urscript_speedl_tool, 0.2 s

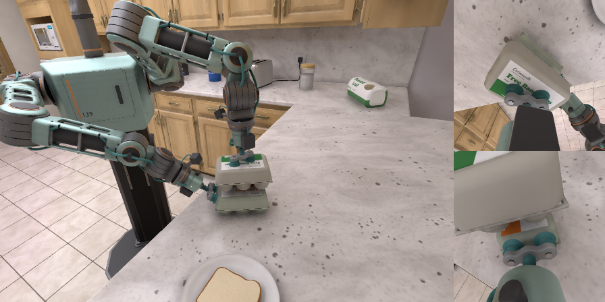R -61 462 572, 77 64 1, 2 0 -100, 40. L 22 356 577, 0 100 0, -91 0 -42, 0. Camera 517, -3 48 87, 100 6 0

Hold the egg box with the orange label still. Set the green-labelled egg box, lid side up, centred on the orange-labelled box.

speedl(in_tool([0.000, 0.000, 0.000, 0.00, 0.00, 0.00]), a=5) # right
rq_move(0) # right
speedl(in_tool([0.001, 0.023, 0.062, 0.00, 0.00, 0.00]), a=5) # left
rq_move(255) # left
